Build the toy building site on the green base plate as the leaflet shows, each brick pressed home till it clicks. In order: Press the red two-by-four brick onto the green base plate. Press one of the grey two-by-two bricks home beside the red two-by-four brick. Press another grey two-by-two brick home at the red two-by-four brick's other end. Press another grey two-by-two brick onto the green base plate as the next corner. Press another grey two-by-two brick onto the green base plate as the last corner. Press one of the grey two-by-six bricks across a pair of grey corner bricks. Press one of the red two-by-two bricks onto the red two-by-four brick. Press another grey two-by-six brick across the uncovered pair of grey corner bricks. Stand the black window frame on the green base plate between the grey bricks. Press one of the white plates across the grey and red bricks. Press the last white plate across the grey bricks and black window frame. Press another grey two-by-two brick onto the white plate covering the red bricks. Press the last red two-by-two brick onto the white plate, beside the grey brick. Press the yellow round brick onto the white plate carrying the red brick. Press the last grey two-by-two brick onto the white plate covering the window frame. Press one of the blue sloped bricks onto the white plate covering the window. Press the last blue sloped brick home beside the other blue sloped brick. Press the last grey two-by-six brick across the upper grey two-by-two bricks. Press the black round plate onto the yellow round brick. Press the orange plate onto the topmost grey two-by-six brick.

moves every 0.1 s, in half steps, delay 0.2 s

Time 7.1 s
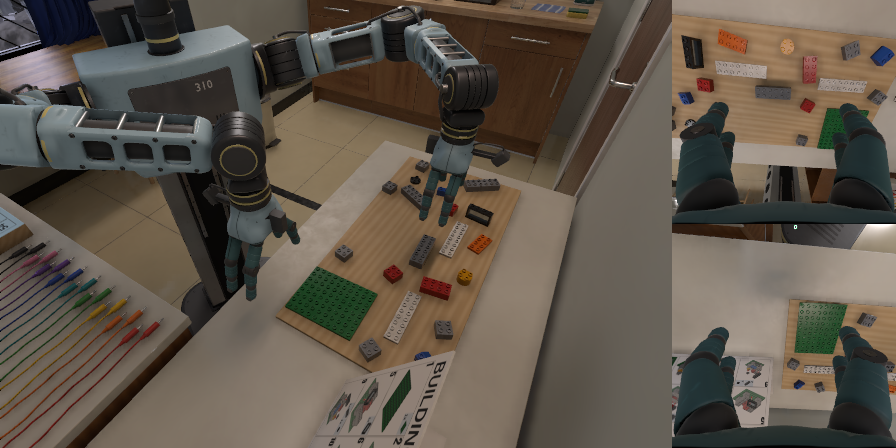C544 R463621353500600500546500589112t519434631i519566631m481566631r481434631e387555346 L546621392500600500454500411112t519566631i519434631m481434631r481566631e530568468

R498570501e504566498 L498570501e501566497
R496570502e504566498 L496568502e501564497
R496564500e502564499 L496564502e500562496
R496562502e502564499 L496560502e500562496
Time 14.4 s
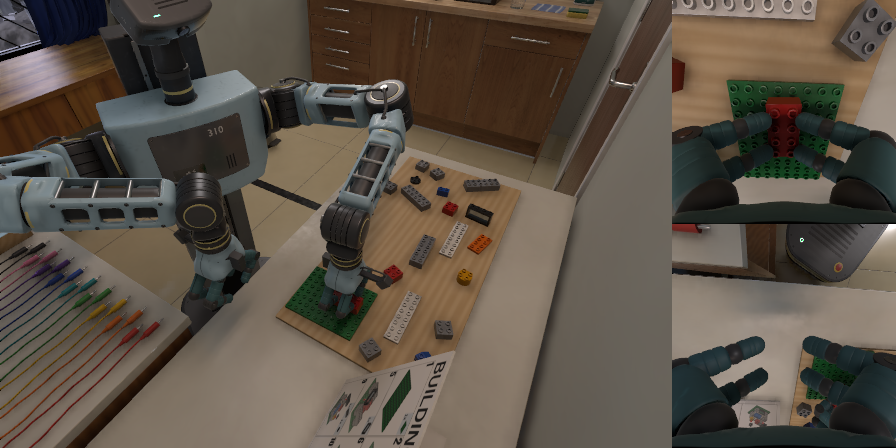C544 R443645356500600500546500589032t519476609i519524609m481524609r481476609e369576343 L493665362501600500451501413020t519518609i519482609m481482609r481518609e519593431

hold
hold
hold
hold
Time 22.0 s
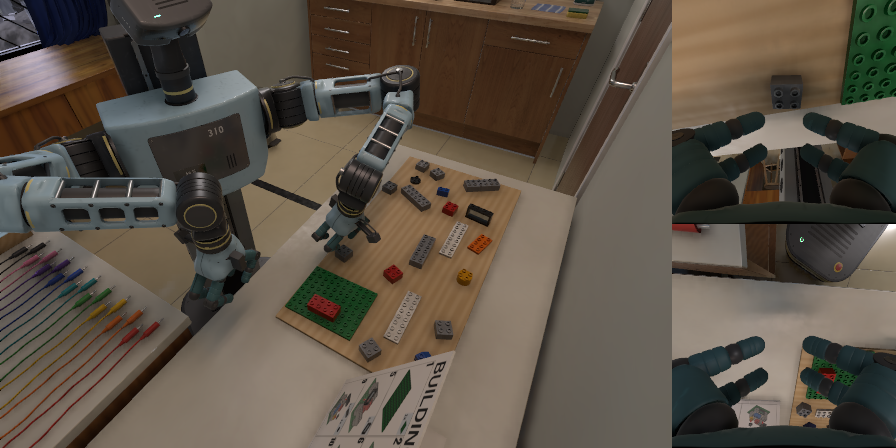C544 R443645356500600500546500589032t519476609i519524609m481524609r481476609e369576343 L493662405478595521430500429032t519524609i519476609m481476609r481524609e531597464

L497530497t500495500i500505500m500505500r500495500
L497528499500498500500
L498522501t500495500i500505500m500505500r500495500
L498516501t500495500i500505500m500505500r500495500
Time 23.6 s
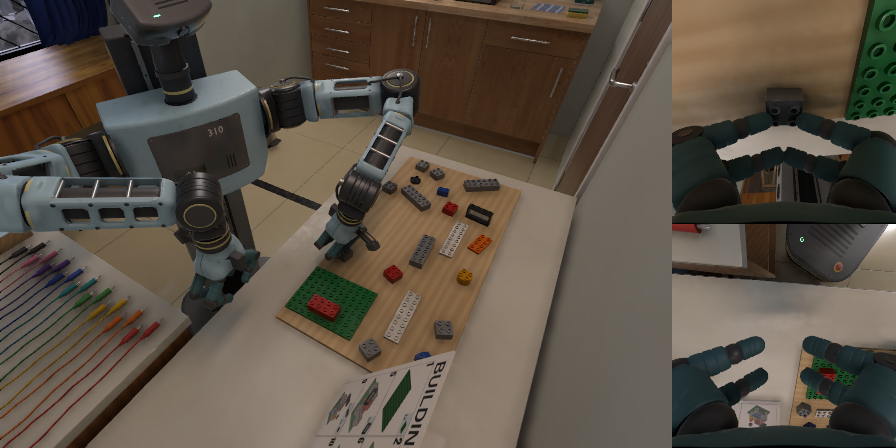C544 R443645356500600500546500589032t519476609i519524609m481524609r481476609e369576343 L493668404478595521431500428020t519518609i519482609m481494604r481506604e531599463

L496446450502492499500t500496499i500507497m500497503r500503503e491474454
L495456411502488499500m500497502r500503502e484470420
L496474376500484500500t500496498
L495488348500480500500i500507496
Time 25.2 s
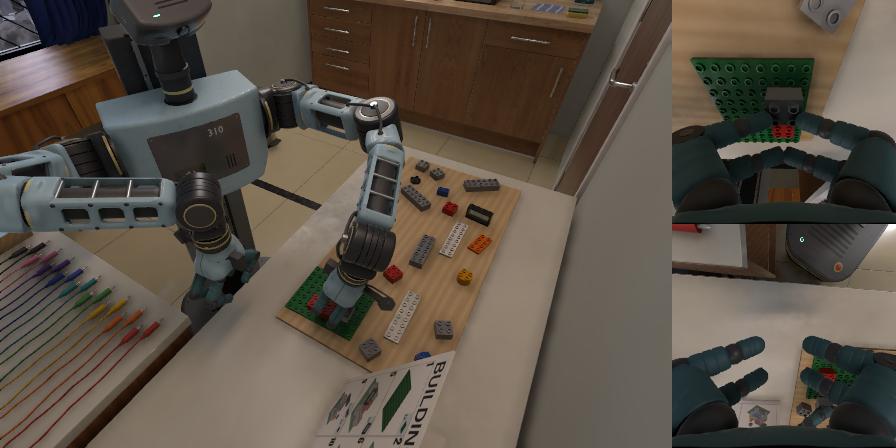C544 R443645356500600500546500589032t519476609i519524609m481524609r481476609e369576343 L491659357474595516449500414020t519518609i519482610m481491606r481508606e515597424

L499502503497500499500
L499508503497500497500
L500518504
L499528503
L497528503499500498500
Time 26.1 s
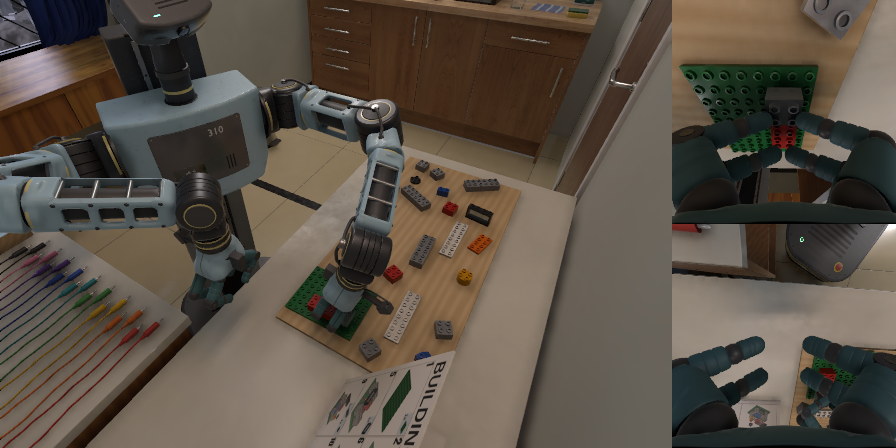C544 R443645356500600500546500589032t519476609i519524609m481524609r481476609e369576343 L491664357475596515449500414020t519518609i519482610m481490607r481509606e515599424

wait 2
L499500503
L499502503
L499504503
L498506501
L498508501
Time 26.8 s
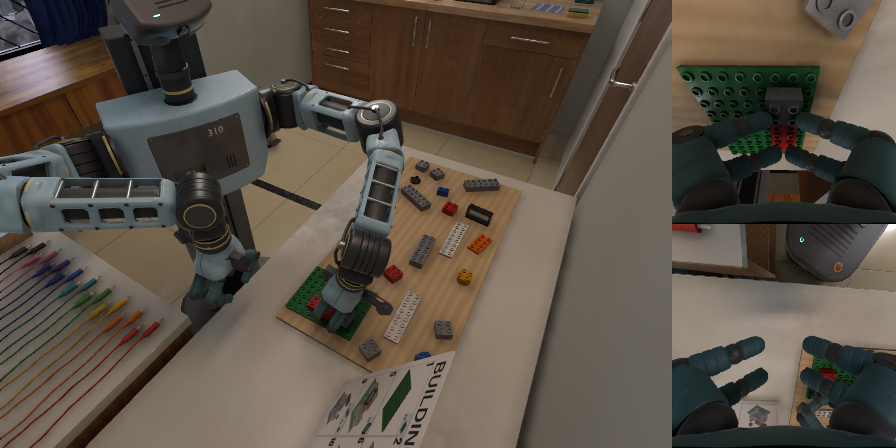C544 R443645356500600500546500589032t519476609i519524609m481524609r481476609e369576343 L491665358475596515449500414020t519518609i519482610m481490607r481509606e515599425

L498510501
L499512503m500501500
L497516503502500499500t500495497i500509495m500502499r500499499
L497518503t500494496i500510494m500503498r500498498
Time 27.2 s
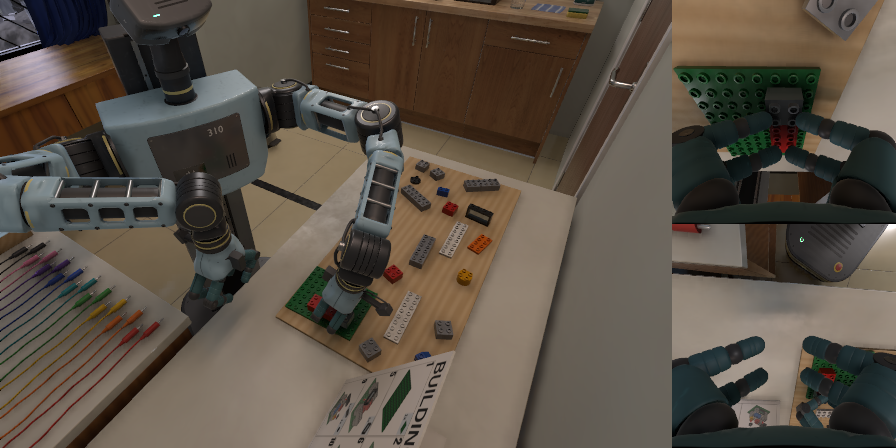C544 R443645356500600500546500589032t519476609i519524609m481524609r481476609e369576343 L491665358475596515449500414020t519518609i519482609m481490607r481509606e515600424

L497520503t500493496i500511494r500497498
L497520503i500512493m500503497r500497497
L497522503t500492496m500503498r500496498
L497522503r500497498
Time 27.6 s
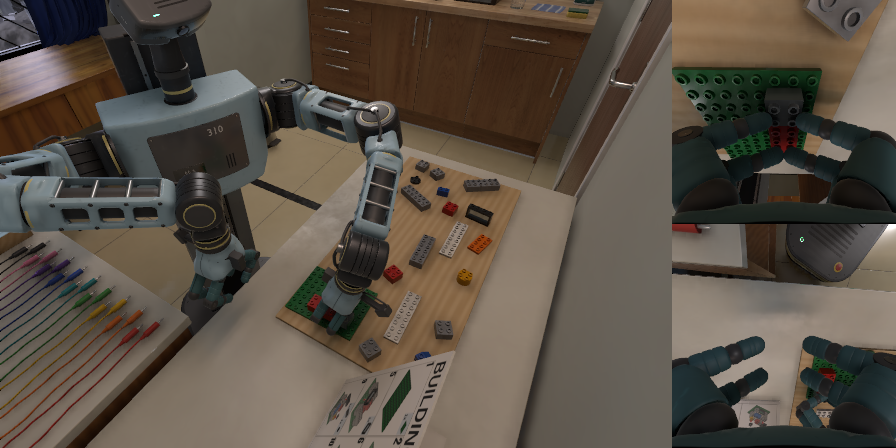C544 R443645356500600500546500589032t519476609i519524609m481524609r481476609e369576343 L491667358476596515449501414020t519518608i519482609m481493605r481507605e515600424

hold
L499518503r500498499
L499512503
L500508504
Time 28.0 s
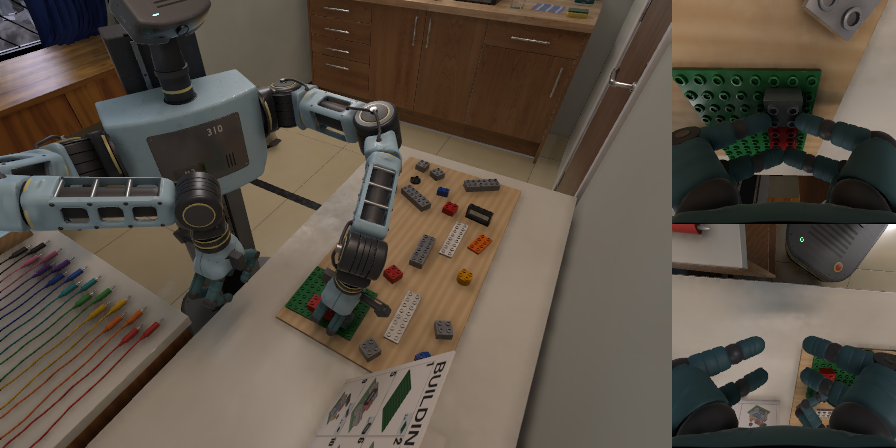C544 R442645356500600500546500589032t519476609i519524609m481524609r481476609e369576343 L491667358477596514449501414020t519517607i519481608m481493605r481506605e515600424

L501504502
L501500502
L501496502
L501494502
L501492502
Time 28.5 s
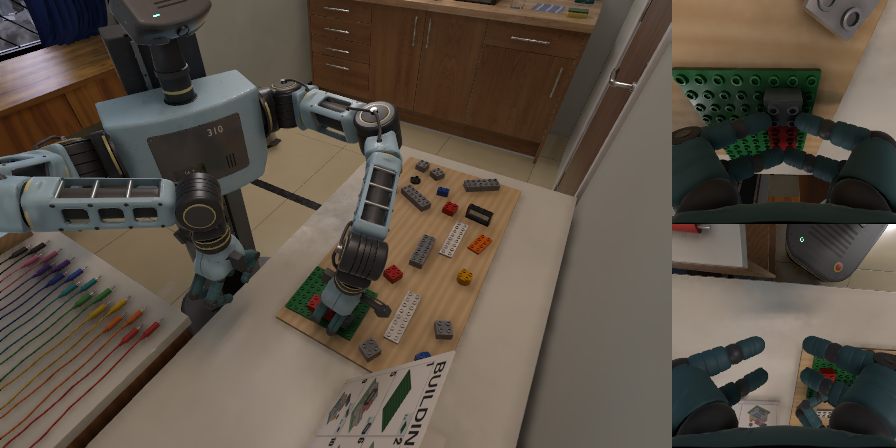C544 R443645356500600500546500589032t519476609i519524609m481524609r481476609e369576343 L491667358476596515449501414020t519517608i519481609m481493605r481506605e515600424

hold
Lt500494497i500510495m500499501r500501501
Lt500496498i500507496m500497502r500503502
hold
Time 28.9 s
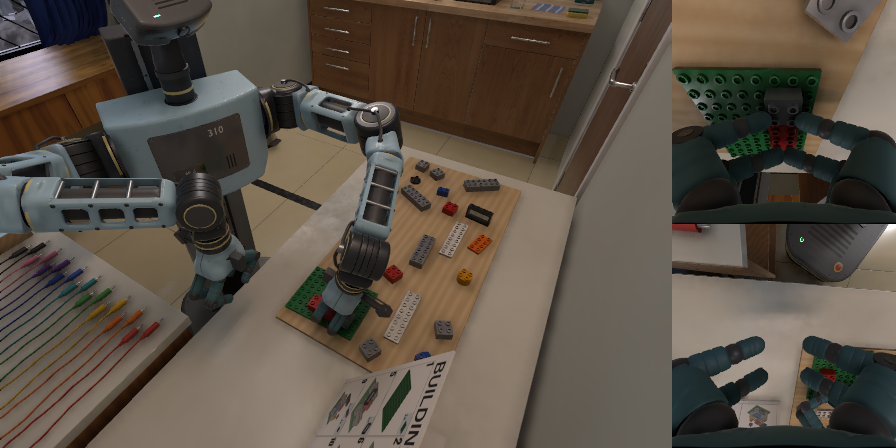C544 R443645356500600500546500589032t519476609i519524609m481524609r481476609e369576343 L491666357476596515449501414020t519517609i519481610m481493605r481506605e515600424

hold
R486496497 L499502503t500497498i500506497
R469492493 L499504503t500499500i500502499m500501500r500499500
R442488485 Lt500501500i500499500m500500499r500500499
R420490479 Lt500503500i500496500m500497500r500503500
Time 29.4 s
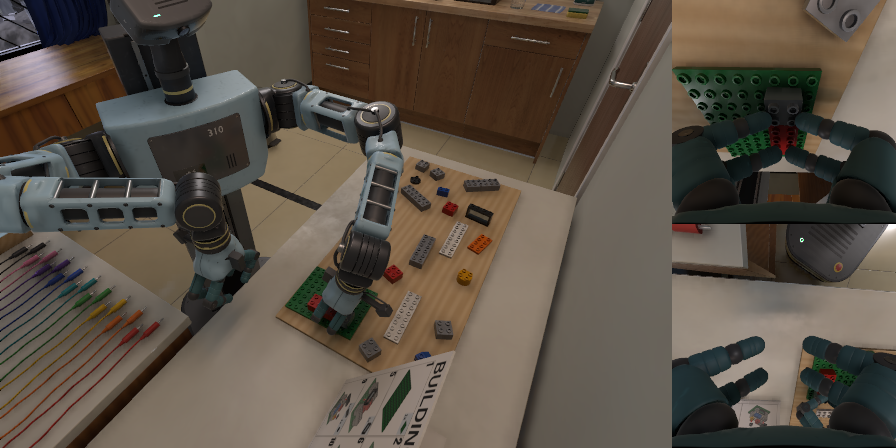C544 R441645356500600500546500589032t519476609i519524609m481524609r481476609e367576343 L491666358475596516449501414020t519517609i519481610m481491606r481509606e515600424

R419496478 L498496501t500506500i500494500m500495500r500505500
R431504481 L498490501t500506500i500493501m500487502r500513502
R454508489 L498478501i500497500m500488502r500513502
L502468499499502498500m500490502r500510502e495480498
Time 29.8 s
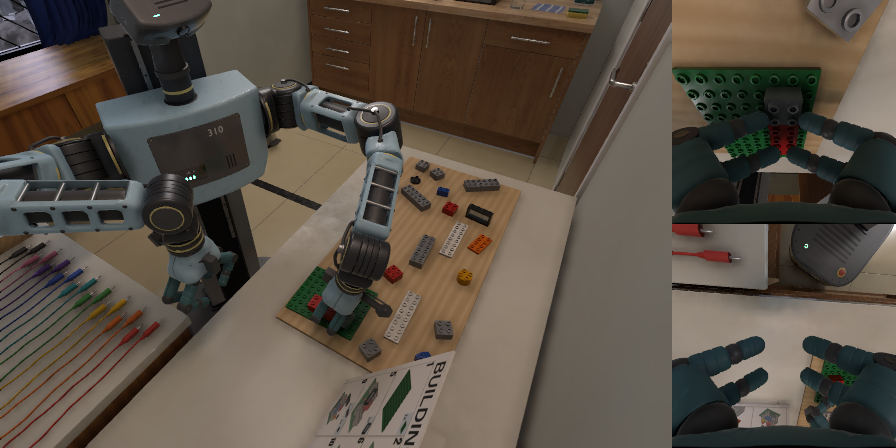C544 R430644353501600500546500589032t519476609i519524609m481524609r481476609e355578342 L491666358476596516449501414030t519523609i519477610m481486607r481513607e515600424

L511458491496510495500
L522454480492522490500i500500499r500503501
L542462461486538482500
L557476444479552476500
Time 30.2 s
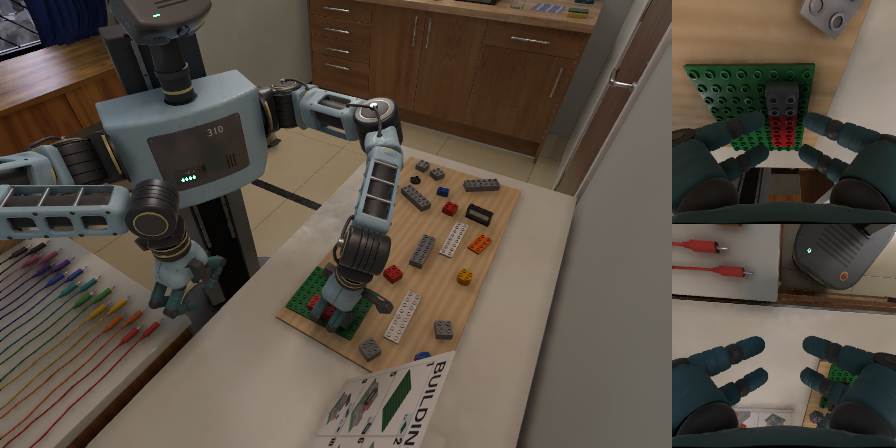C544 R427645352500600500546500589032t519476609i519524609m481524609r481476609e352578342 L492661356478596515446501416033t519524609i519476610m481477609r481523608e514597424

L567488433476560473500
L568494435474560474500
L557498446476550480500
L542498461480538484500
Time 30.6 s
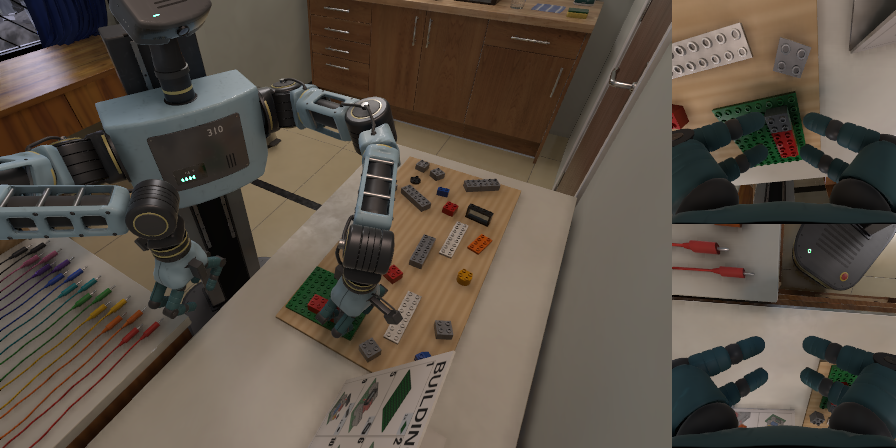C544 R427645352500600500546500589032t519476609i519524609m481524609r481476609e352578343 L502658347492599508425500434033t519524609i519476609m481476609r481524609e510596419

L526500478
hold
L506500498
L502498499497502499500
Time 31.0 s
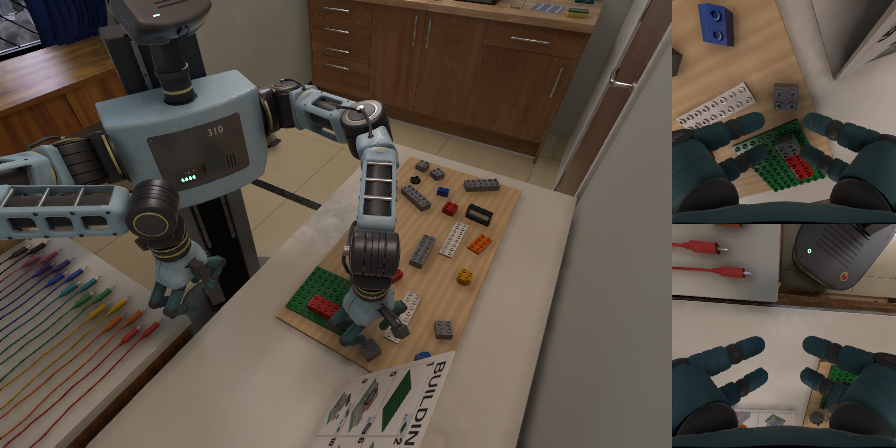C544 R427645352500600500546500589032t519476609i519524609m481524609r481476609e352578342 L507658342499600501415500447033t519524609i519475609m481476609r481524609e508596418

hold
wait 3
R501498502
R502498504
hold
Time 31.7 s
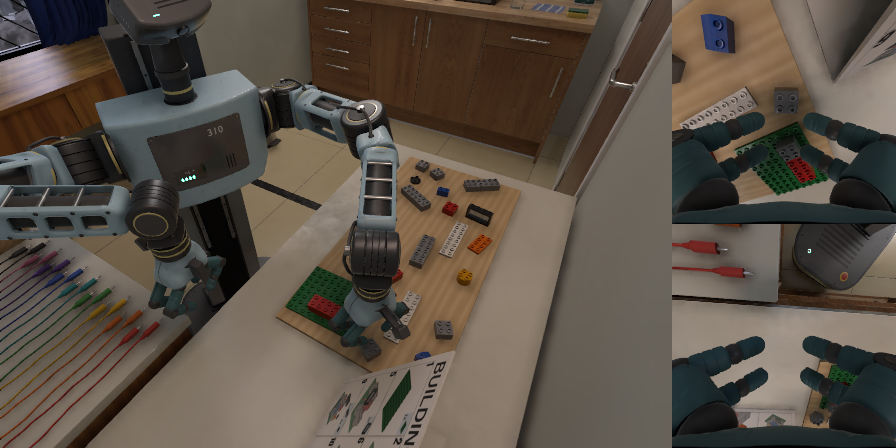C544 R427645352500600500546500589032t519476609i519524609m481524609r481476609e352578342 L507658341500600500415500448033t519524609i519475609m481476609r481524609e509596418

hold
R501500502
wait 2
L497516503
L493532505
L492546506500502500500
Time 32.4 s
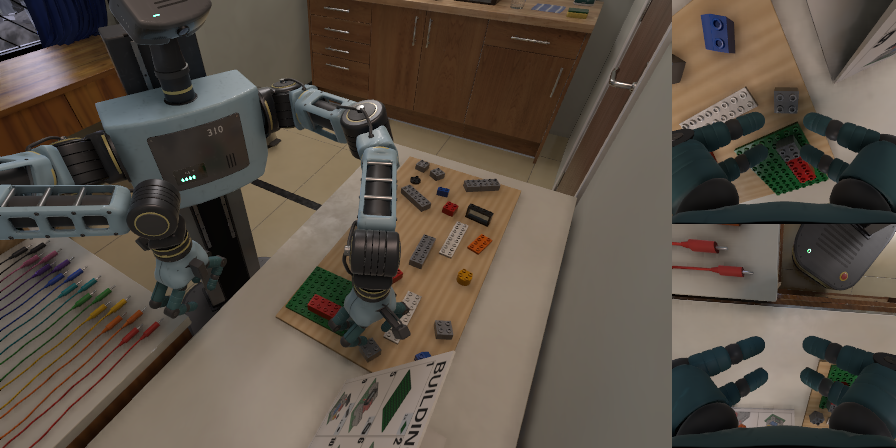C544 R428645352500600500546500589032t519476609i519524609m481524609r481476609e353578342 L507658341500600500415500448033t519524609i519475609m481476609r481524609e509596418

L492550508
L494548507
L496542506t500495500i500505500m500505500r500495500
L497532503
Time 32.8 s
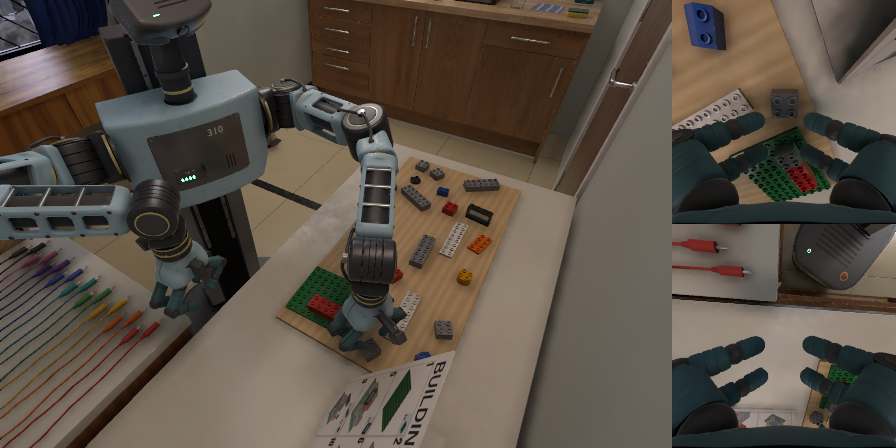C544 R428645352500600500546500589032t519476609i519524609m481524609r481476609e353578342 L506664342500600500414500448033t519524609i519475609m481476609r481524609e509599418

L499524503t500495500i500505500
L499514503t500495500i500505500m500505500r500495500
L499508503t500495500i500505500m500504500r500495500
L499504503t500495500i500505500m500504500r500495500
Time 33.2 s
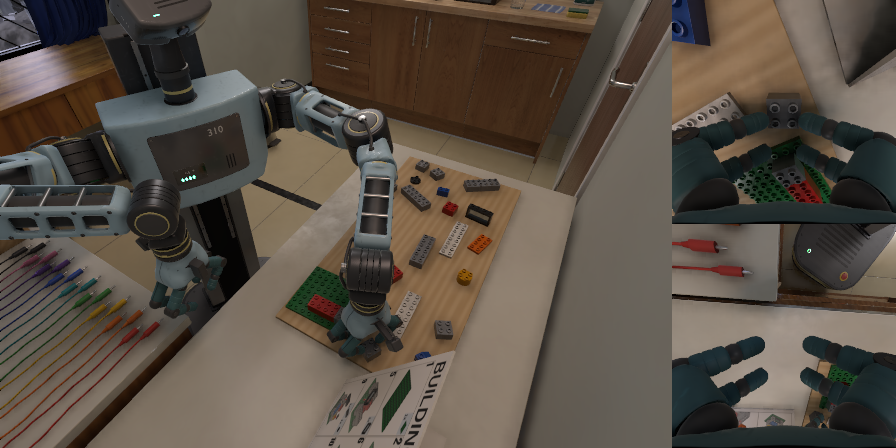C544 R428645352500600500546500589032t519476609i519524609m481524609r481476609e353578342 L506669342500600500414500448023t519519609i519480609m481481609r481520609e509601418

Lt500499500i500501500m500504500r500495500
Lt500500499i500500499m500504500r500495500
Lm500504500r500495500
Lt500498499i500502499m500501499r500499499
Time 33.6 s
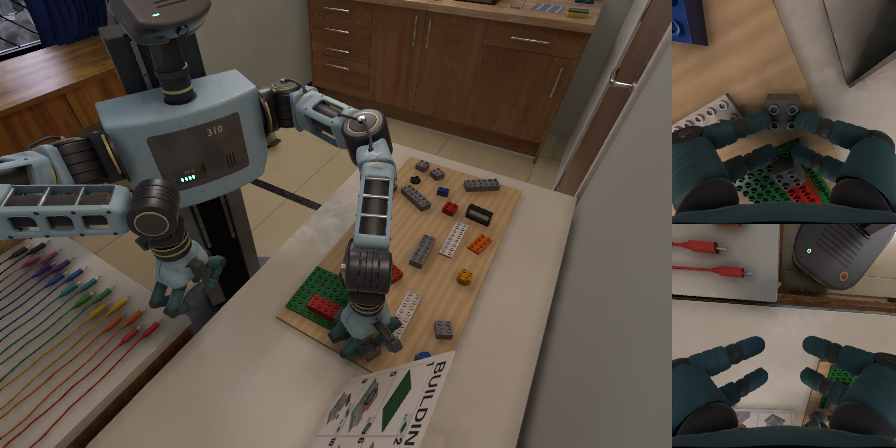C544 R428645352500600500546500589032t519476609i519524609m481524609r481476609e353578342 L506669342500600500414500448020t519517610i519481609m481486609r481514609e509601418

Lt500496498i500506498m500503497r500497497
L501500502t500493497i500510495m500507495r500494495
L501494502t500492496i500512494m500508495r500493494
L500482504m500506496r500495496
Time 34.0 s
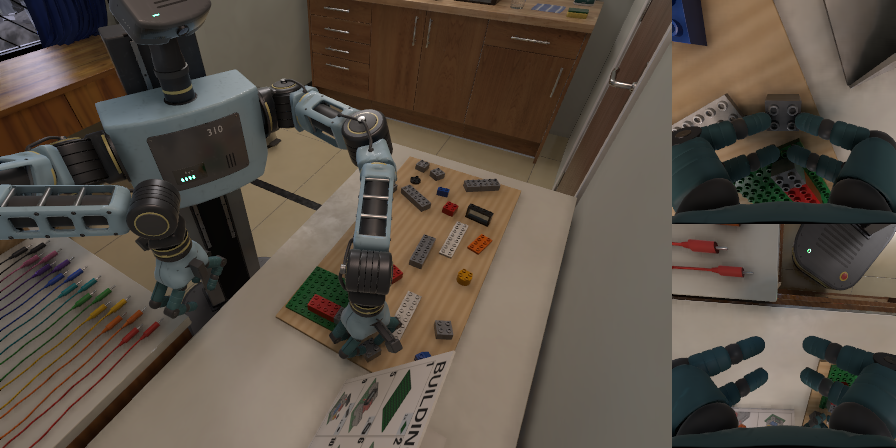C544 R428645352500600500546500589032t519476609i519524609m481524609r481476609e353578342 L506670342500600500414500448020t519517608i519481608m481490606r481509606e509601418

L496466506500498500500m500503498r500497498
L481450517500492500500i500513493m500502499
L461444531500484500500
L432456555500474500500e524452536
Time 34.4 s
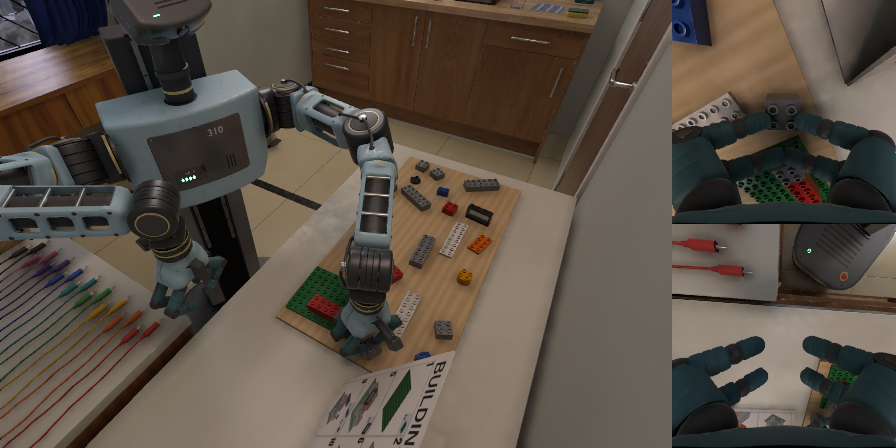C544 R428645352500600500546500589032t519476609i519524609m481524609r481476609e353578342 L506666342500600500415500447020t519517609i519481610m481494604r481506604e510599418

L405472574500462500500e529456542
L385486592500454500500e527458543
L371494602501448502500e520462537
L373498601501448502500
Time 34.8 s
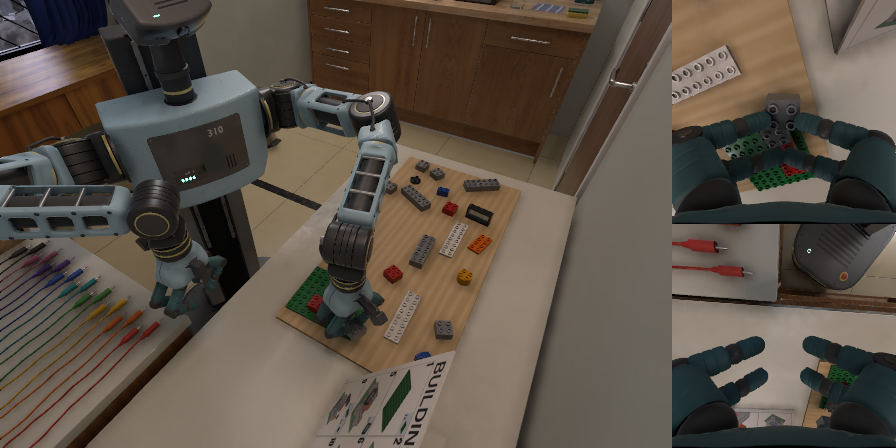C544 R428645352500600500546500589032t519476609i519524609m481524609r481476609e353578342 L494661351501600499424500434020t519517609i519481610m481494604r481506604e514592425

L382502595503452501500i500513491
L406502576503460501500
L431502557503472501500
L458500535
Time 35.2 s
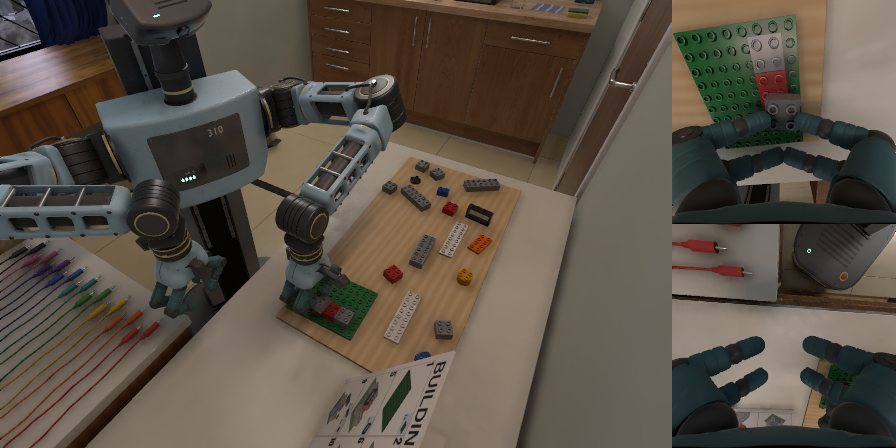C544 R428645352500600500546500589032t519476609i519524609m481524609r481476609e353579342 L476661365501600499443500418020t519517609i519481610m481494604r481506604e515587428

L478500520501492502500
L490500508501496502500
L497500503501498502500
hold
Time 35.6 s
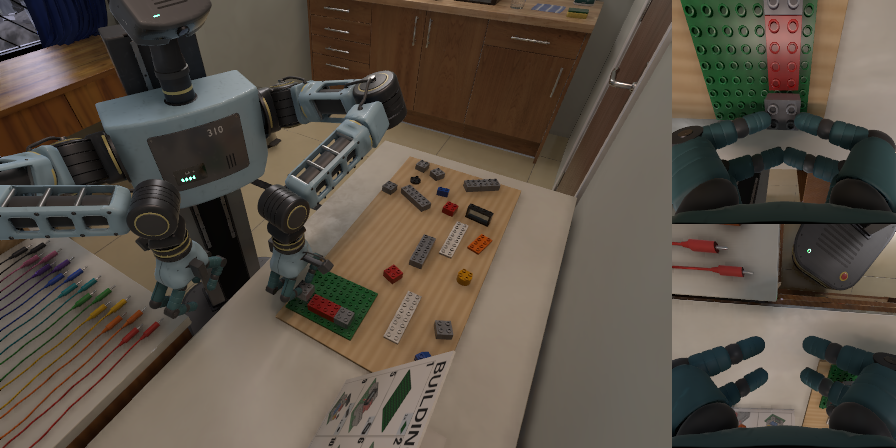C544 R428645352500600500546500589032t519476609i519524609m481524609r481476609e353579342 L471661369501600500449500414020t519517609i519481610m481494604r481506604e515586429

hold
L498502501506500500500
L498508501510500498500
L497518499510500498500
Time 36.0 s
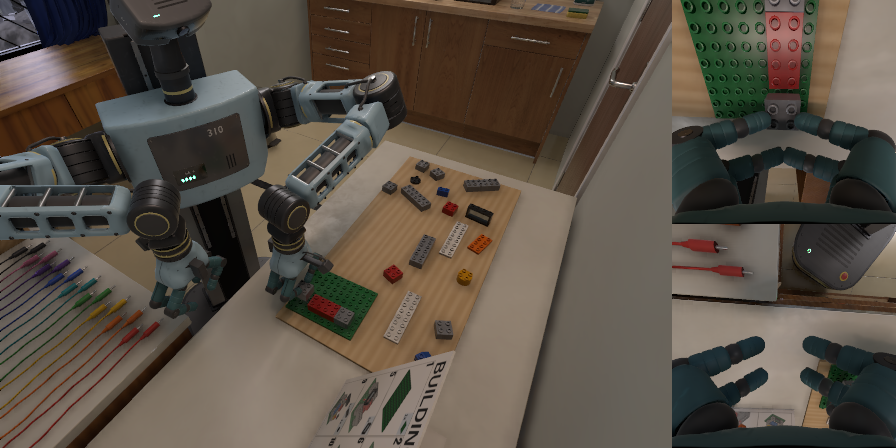C544 R428645352500600500546500589032t519476609i519524609m481524609r481476609e353579342 L471661369500600500450500414020t519517609i519481610m481494604r481506604e515587429

L500526500t500493497i500514490
L500526500
L503522501
L501516502
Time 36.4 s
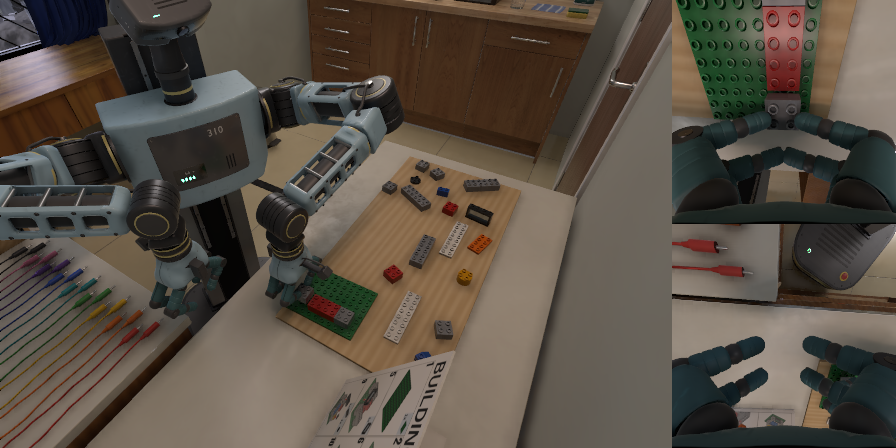C544 R428645352500600500546500589032t519476609i519524609m481524609r481476609e353579342 L471664369501600505450505414020t519517610i519481610m481494604r481506604e514588426

L501508502
hold
hold
hold
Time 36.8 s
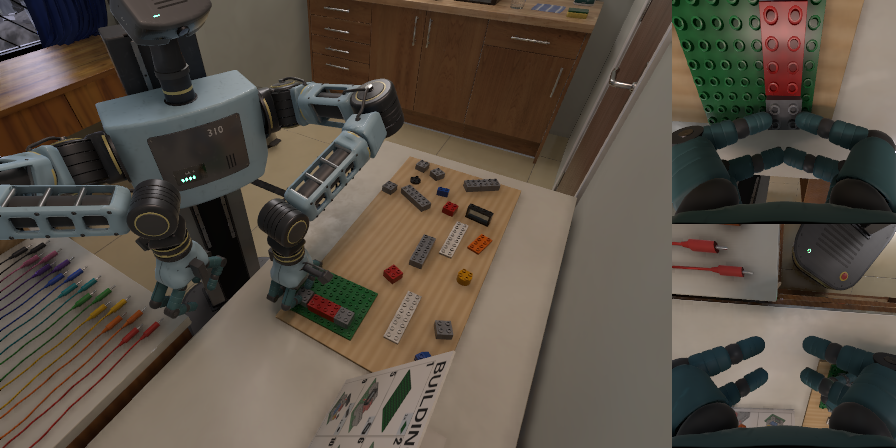C544 R428645352500600500546500589032t519476609i519524609m481524609r481476609e353579342 L471666369501600505450505414020t519518610i519482609m481494604r481506604e514589426

L502500504494500502500
L503500503489502505500t500491495i500512492
L502500504489502505500
hold
hold
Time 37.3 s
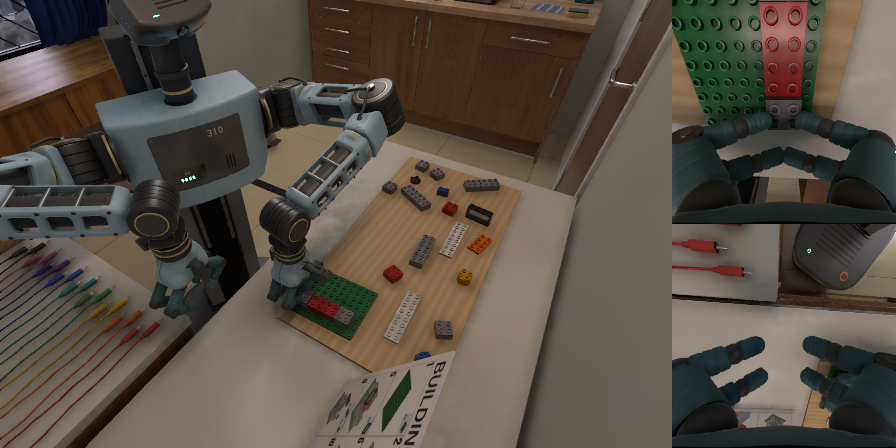C544 R428645352500600500546500589032t519476609i519524609m481524609r481476609e353579342 L471666369499600501449501414020t519517610i519482609m481494604r481506604e515589427

hold
hold
L501500502498500501500
hold
L501502502
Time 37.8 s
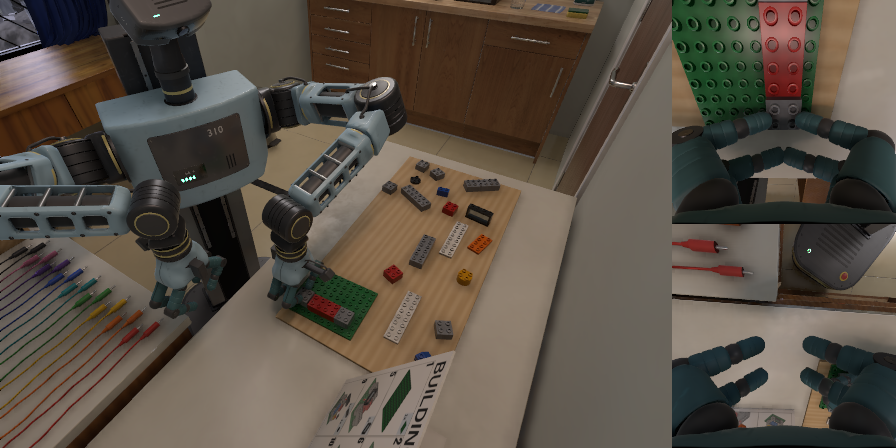C544 R428645352500600500546500589032t519476609i519524609m481524609r481476609e353579342 L471666369499600500449499414020t519517610i519482609m481494604r481506604e516589428

L501504502
L501508502
L499510503
L499516503
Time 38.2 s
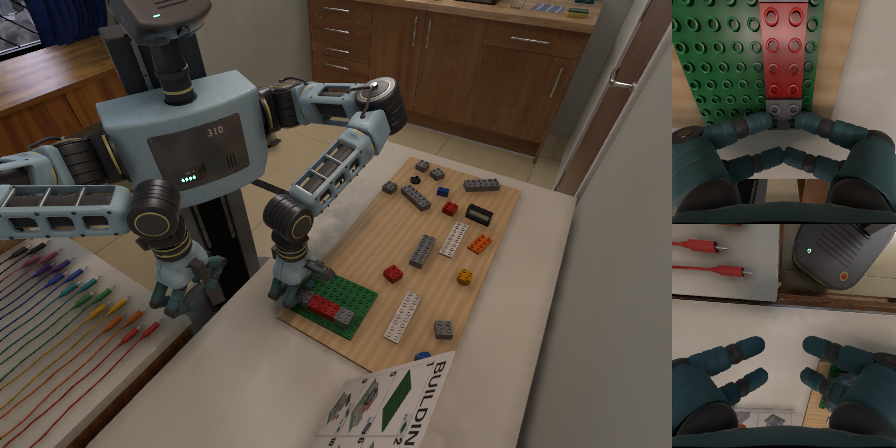C544 R428645352500600500546500589032t519476609i519524609m481524609r481476609e353578342 L472666369498600499449498414020t519517610i519482609m481494604r481506604e516589428

L499520503
L499524503
L499524503
L499524503
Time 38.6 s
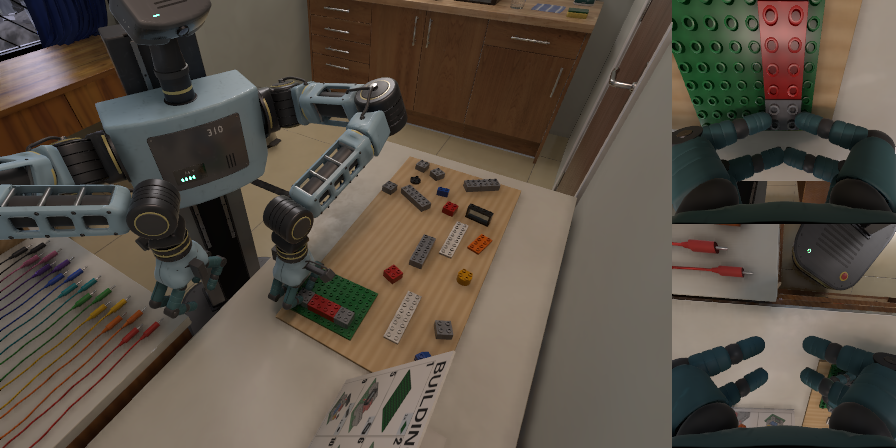C544 R428645352500600500546500589032t519476609i519524609m481524609r481476609e353578342 L471668369499600499449498414020t519517609i519481609m481494604r481506604e516590428

hold
L501516502
L501508502
L502502504
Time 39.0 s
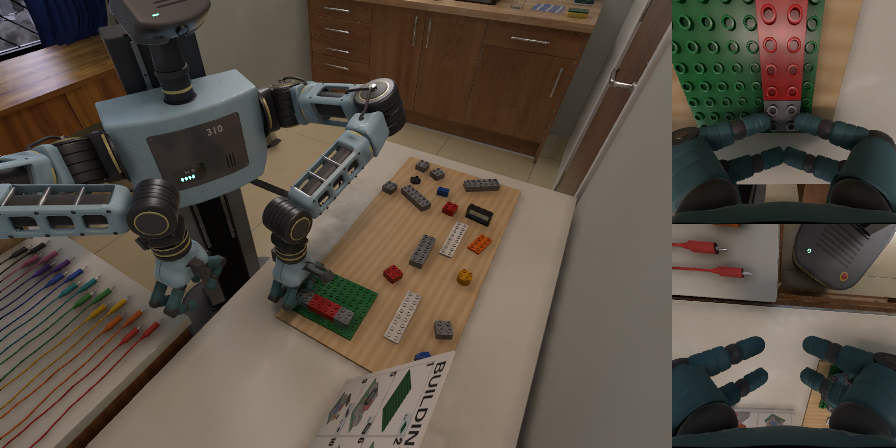C544 R427645352500600500546500589032t519476609i519524609m481524609r481476609e353579342 L471668369500600498449498414020t519516608i519480607m481494604r481506604e516590428

L502496504
L502492504
L499492503
L499492503
Lt500492494
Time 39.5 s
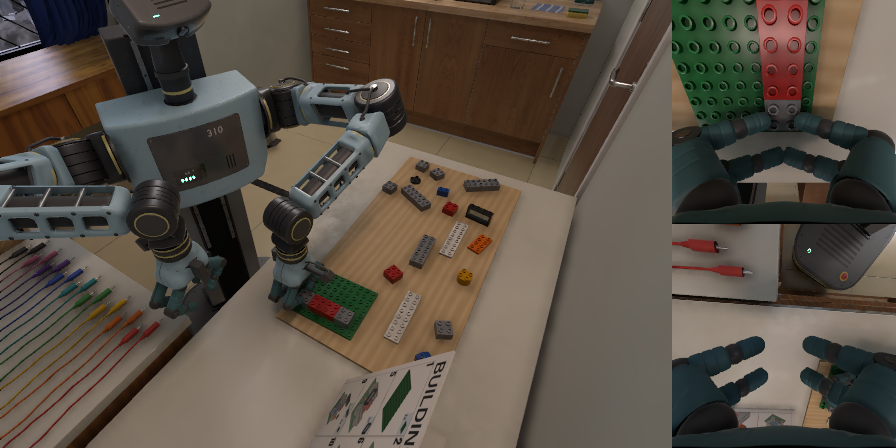C544 R428645352500600500546500589032t519476609i519524609m481524609r481476609e353579342 L472668369499600499449499414020t519517610i519481609m481494604r481506604e516590428

hold
hold
hold
L501502502t500494496i500510494r500498499
